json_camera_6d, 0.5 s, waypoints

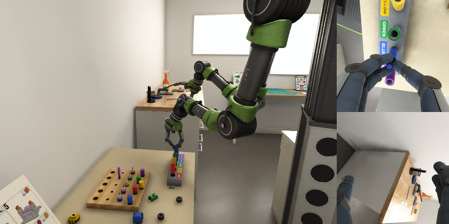R 82 -111 1377, -62 37 69, -40 -91 12, 126, tips 0 -75 146, 12 74 147, -12 74 147. L 36 175 1112, 8 96 27, -99 4 15, 0, tips 0 8 146, 12 -9 147, -12 -7 147. Base. Camera 594, 0 -96 -28
{"right": {"position": [0.082, -0.111, 1.377], "rotation": [-0.673, 0.199, -0.713, -0.398, -0.909, 0.121], "gripper": 0.126, "thumb": [0.000, -0.075, 0.146], "index": [0.012, 0.074, 0.147], "middle": [-0.012, 0.074, 0.147]}, "left": {"position": [0.036, 0.175, 1.112], "rotation": [-0.132, 0.279, -0.951, -0.988, 0.042, 0.149], "gripper": 0.000, "thumb": [0.000, 0.008, 0.146], "index": [0.012, -0.009, 0.147], "middle": [-0.012, -0.007, 0.147]}, "base": [0.000, 0.000, 0.000]}

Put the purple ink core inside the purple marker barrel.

{"right": {"position": [0.082, -0.111, 1.377], "rotation": [-0.673, 0.200, -0.713, -0.397, -0.910, 0.120], "gripper": 0.126, "thumb": [0.000, -0.075, 0.146], "index": [0.012, 0.074, 0.147], "middle": [-0.012, 0.074, 0.147]}, "left": {"position": [-0.001, 0.159, 1.082], "rotation": [-0.132, 0.279, -0.951, -0.988, 0.042, 0.149], "gripper": 0.023, "thumb": [0.000, 0.020, 0.145], "index": [0.012, -0.020, 0.147], "middle": [-0.012, -0.020, 0.147]}, "base": [0.000, 0.000, 0.000]}
